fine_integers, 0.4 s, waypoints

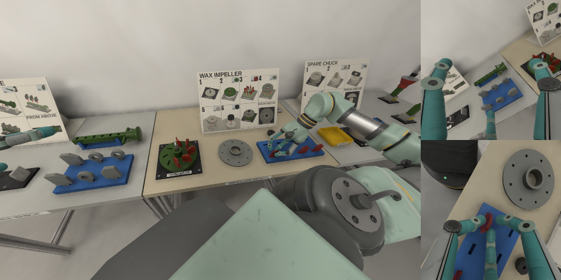R 208 -519 54, 21 35 -91, 87 -50 1, 22, tips 0 -19 147, 17 9 146, -16 9 147. L 465 123 349, 73 -56 -40, -61 -79 0, 142, tips 0 82 147, 71 -41 147, -71 -41 147. Base. Head -40 46. Camera 85 -53 518, 54 -44 -72, -64 -77 0
20835,-51881,5424,-24965,-14441,-5427,2201,0,-1936,14665,1653,942,14645,-1610,934,14666,46505,12279,34883,22411,-7605,14710,14210,0,8201,14657,7110,-4104,14653,-7109,-4104,14653,0,0,0,-6898,7959

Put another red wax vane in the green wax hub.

20836,-51918,4646,-24988,-14435,-5429,2150,0,-1984,14632,1586,975,14673,-1630,951,14624,46527,12277,34892,22406,-7605,14716,14210,0,8202,14656,7111,-4104,14652,-7110,-4105,14652,2,1,0,-6895,7960
